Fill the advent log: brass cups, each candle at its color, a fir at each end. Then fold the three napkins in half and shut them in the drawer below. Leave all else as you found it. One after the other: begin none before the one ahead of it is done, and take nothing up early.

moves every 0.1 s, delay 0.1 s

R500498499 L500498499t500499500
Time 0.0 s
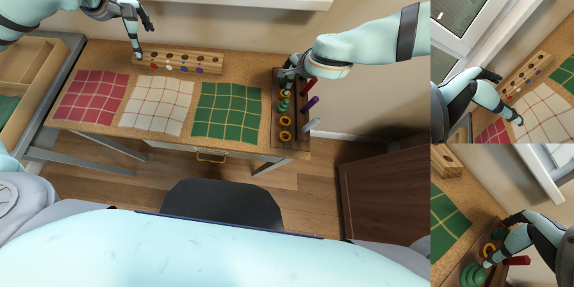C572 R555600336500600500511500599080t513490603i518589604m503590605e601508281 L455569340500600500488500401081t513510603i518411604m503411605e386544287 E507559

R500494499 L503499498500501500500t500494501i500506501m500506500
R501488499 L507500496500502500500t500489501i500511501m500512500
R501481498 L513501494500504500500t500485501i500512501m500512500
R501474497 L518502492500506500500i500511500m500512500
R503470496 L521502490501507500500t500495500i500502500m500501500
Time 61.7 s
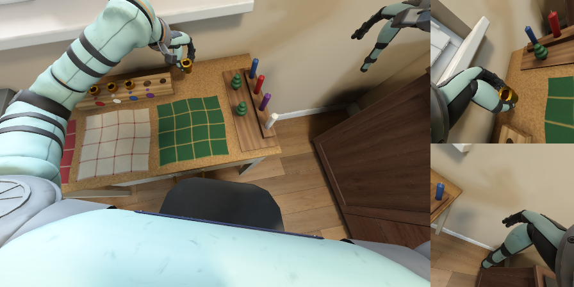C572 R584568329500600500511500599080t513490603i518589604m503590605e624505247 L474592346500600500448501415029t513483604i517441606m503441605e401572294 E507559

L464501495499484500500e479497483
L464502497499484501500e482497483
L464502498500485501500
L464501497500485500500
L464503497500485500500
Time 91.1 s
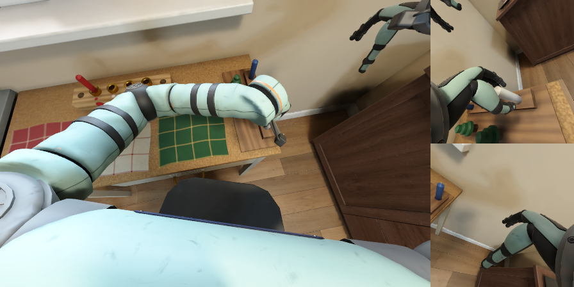C571 R584569329500600500511500599080t513490603i518589604m503590605e624505247 L542606304500600500423500436039t512486604i518435605m503435605e453581303 E507559

hold
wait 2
Lt500494500i500504500m500505500
hold
Lt500494500i500504500
Lt500495500i500504500m500505500
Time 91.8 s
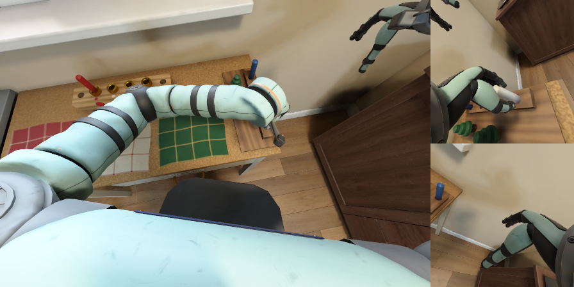C571 R584569329500600500511500599080t513490603i518589604m503590605e624505247 L542607304500600499423500436032t512483604i518438605m503438605e453581302 E507559

Lt500496500i500504500m500504500
Lt500496500i500504500m500505500
Lt500496500i500504500m500505500
Lt500496500i500504500m500505500
Lt500496500i500504500m500505500
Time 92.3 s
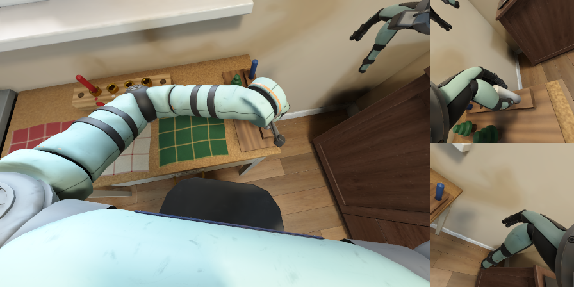C571 R584569329500600500511500599080t513490603i518589604m503590605e624505247 L542607304500600500423500436020t513477605i518443605m503445605e453581302 E507559

Lt500496500i500504500m500505500
Lt500501500i500501500m500505500
Lt501494498i500503499m500501499
Lt501487496i500506498m500502498
hold
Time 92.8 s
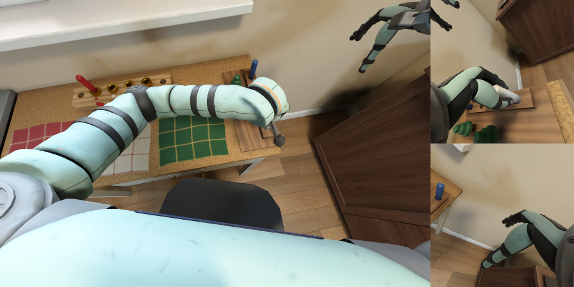C571 R584569329500600500511500599080t513490603i518589604m503590605e624505247 L542607304500600500423500436015t513476605i518447605m503450606e453581303 E507559

hold
Li499507498m501504499
hold
Lt501489497i499508498
Lt501488496
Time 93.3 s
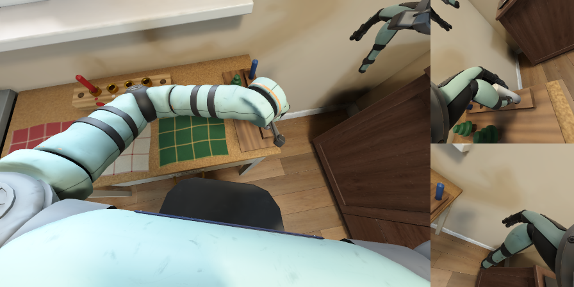C571 R584569329500600500511500599080t513490603i518589604m503590605e624505247 L542607304500600500423500436013t513473604i518447605m504449605e453581302 E507559

L499495499m500504498
L499490499t501487496i500508497
L499483499
L499477499i500509497m500505498
L498470499i499509497
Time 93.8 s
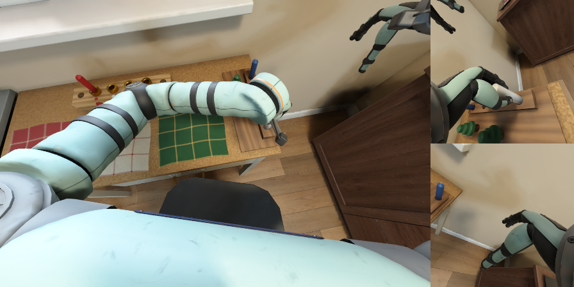C571 R584569329500600500511500599080t513490603i518589604m503590605e624505247 L542603304500600500423500436013t513473604i518447605m504449605e454579304 E507559

L496465499t501486495
L487466501
L474471505500499500500
L464480510500497500500t502485495i499510497
L460490517500494500500e465498503
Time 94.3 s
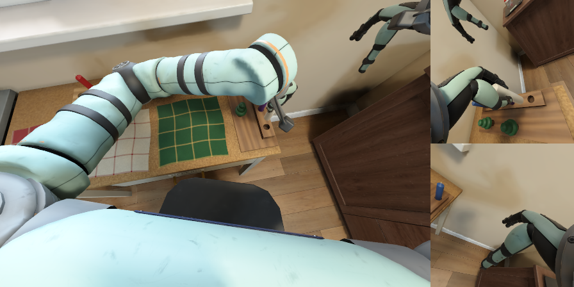C571 R584569329500600500511500599080t513490603i518589604m503590605e624505247 L536586305500600500423500436012t513473604i518447605m503449605e451569309 E507559

L459496521500492500500e463502499
L459499523500491501500e461501497
L459499523500491501500e462501495
L459499523500491500500
L459499523500491500500
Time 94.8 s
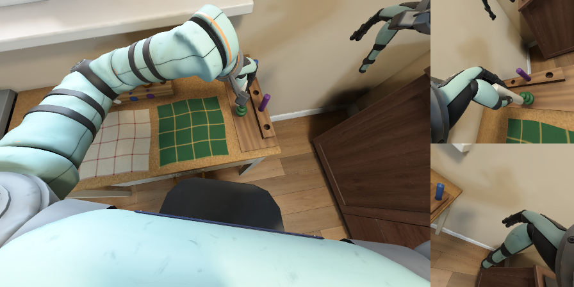C571 R584569329500600500511500599080t513490603i518589604m503590605e624505247 L514584316501600500433500425012t513473604i517447605m503449605e430568308 E507559

L460499523500491501500
L459499522500491501500
L459499521500490500500e468501485
L458499516500490500500e469501483
L455500510500489501500e467498481
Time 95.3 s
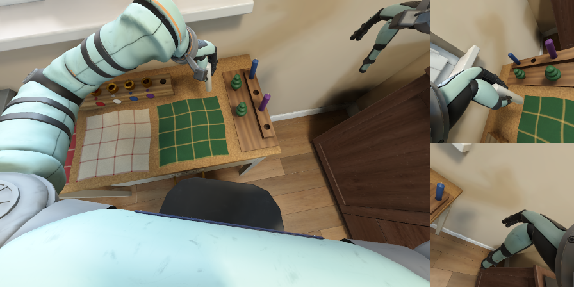C572 R584568329500600500511500599080t513490603i518589604m503590605e624505247 L492584329501600499448500415012t513473604i517447605m503449605e410567301 E507559

L454500505501489501500
L454500503501489501500
L454500503500488500500
L454499504500488500500e471492473
L454500504500488501500e473492472
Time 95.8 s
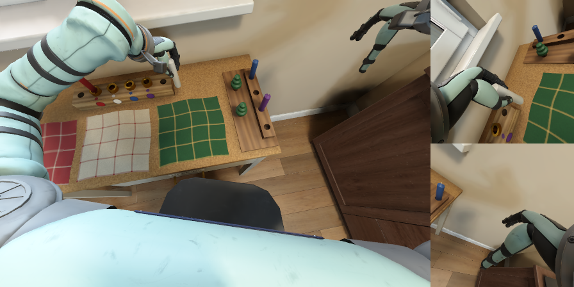C571 R584569329500600500511500599080t513490603i518589604m503590605e624505247 L466585333501600500467500406012t513473604i517447605m503449605e391564288 E507559

L454500503500488501500e475490472
L454500503500489500500e476489470
L454500502500490500500t500485495e480489470
L453500502500490501500e482488470
L454501502500491501500e485489471
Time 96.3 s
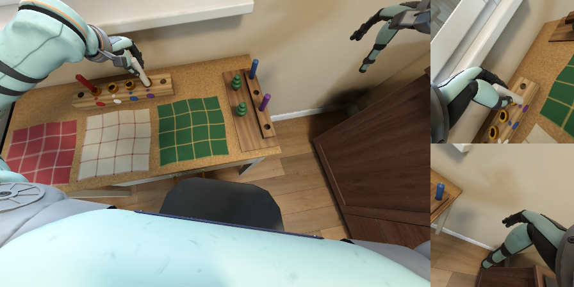C571 R584568329500600500511500599080t513490603i518589604m503590605e624505247 L440585335501600500488500401012t513473604i517447605m503449605e377558271 E507559

L454501502500491501500e488491473
L454501502500491501500e490495475
L458503503500493501500
L465505506500496501500
L473506507500498500500
